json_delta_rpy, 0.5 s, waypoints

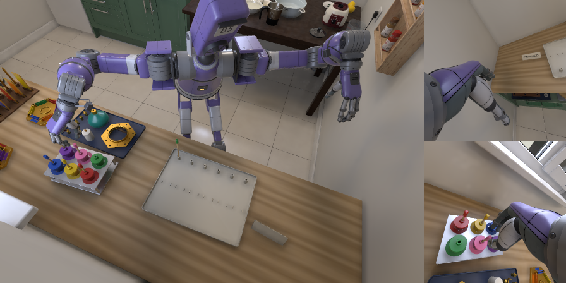R 343 -547 211, 0 0 -100, 62 -79 0, 27, tips 15 26 124, 23 68 126, 7 68 126, -10 40 66. L 412 440 354, 0 0 -100, -100 0 0, 96, tips 15 12 123, 21 -106 124, 4 -106 125, -13 -107 122. Base. Camera 904 -128 944, -55 13 -83, 15 99 5

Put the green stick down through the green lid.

{"right": {"position": {"x": 3.9, "y": 88.4, "z": 11.4}, "rotation": {"roll": 0.1, "pitch": -0.4, "yaw": 35.2}, "index": {"index_x": 0.5, "index_y": 0.5, "index_z": 0.1}, "middle": {"middle_x": 0.0, "middle_y": -0.3, "middle_z": 0.1}, "ring": {"ring_x": 0.0, "ring_y": 0.0, "ring_z": -0.7}}, "left": {"position": {"x": 0.1, "y": 0.0, "z": -0.1}}, "base": {"forward": 0.1, "left": 0.2, "turn_left": 0.0}}
